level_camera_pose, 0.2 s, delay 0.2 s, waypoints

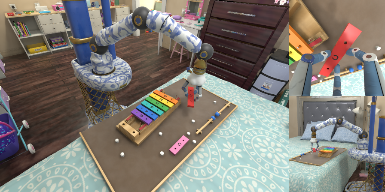R 276 492 606, 1 100 0, 97 -1 -26, 47, tips 0 -26 147, 30 17 146, -29 18 147. Base. Camera 597, 1 64 77, 100 -1 0
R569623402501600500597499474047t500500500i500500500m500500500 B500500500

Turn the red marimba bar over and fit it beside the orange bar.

R558620408500600500597500524032t500511496i497493498m505492498
